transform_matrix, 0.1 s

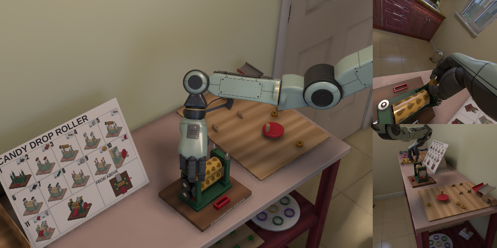R 552 442 171, 0 0 -100, -58 81 0, 16, tips 19 39 148, 31 75 150, 7 74 149, -13 49 72. Base. Camera -197 1321 1358, 51 -56 -66, -74 -67 0
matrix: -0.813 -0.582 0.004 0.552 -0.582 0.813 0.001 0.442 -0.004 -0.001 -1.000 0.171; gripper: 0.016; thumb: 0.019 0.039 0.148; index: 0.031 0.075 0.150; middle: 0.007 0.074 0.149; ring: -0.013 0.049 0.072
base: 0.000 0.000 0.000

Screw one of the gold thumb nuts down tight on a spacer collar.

matrix: -0.917 -0.399 0.002 0.550 -0.399 0.917 0.000 0.442 -0.001 -0.001 -1.000 0.171; gripper: 0.001; thumb: 0.023 0.072 0.134; index: 0.028 0.058 0.143; middle: 0.007 0.059 0.142; ring: -0.013 0.050 0.069
